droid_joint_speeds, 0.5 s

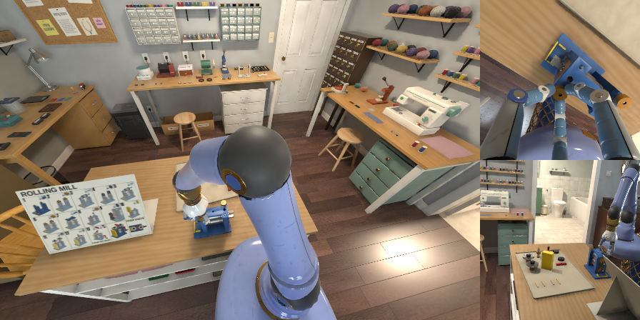R joints -41 18 1 123 -1 39 125, 334 246 146, 0 0 -100, 14 -99 0, 19, tips 0 -17 146, 15 9 146, -16 9 146. Torso joints 579. Base. Camera 20 137 785, 69 -12 -72, -17 -98 0

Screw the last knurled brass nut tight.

[0.00, 0.00, 0.00, 0.00, 0.00, 0.00, 0.00, 0.78, 0.000, -0.030, 0.009, 0.037, 0.021, 0.012, -0.035, 0.021, 0.013, 0.000, 0.000, 0.000, 0.000]
